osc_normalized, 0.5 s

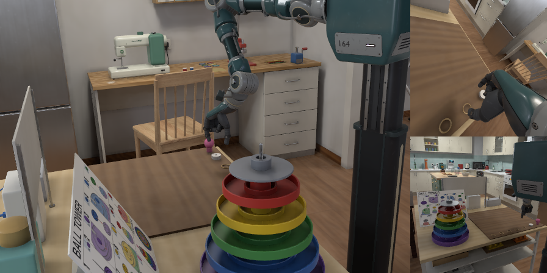R 228 -411 113, 6 6 -100, 15 -99 -5, 39, tips 15 10 124, 15 84 125, 6 43 74, -10 40 66, -22 39 59. Base. Camera 1191 636 616, -62 -71 -33, -74 67 -5

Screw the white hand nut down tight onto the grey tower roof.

[-0.305, -0.356, -0.263, -0.031, 0.070, -0.174, 0.19, 0.000, 0.000, 0.000, 0.000, 0.000, 0.000, 0.000, 0.000, 0.000, 0.000, 0.000, 0.000, 0.000, 0.000, 0.000, 0.000, 0.000, 0.000]
